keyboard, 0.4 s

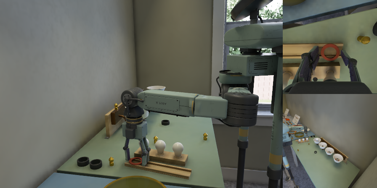R -39 425 784, 0 100 0, -90 0 43, 66. Base. Camera 454, -1 21 98, 100 5 0

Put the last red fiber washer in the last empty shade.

> x15
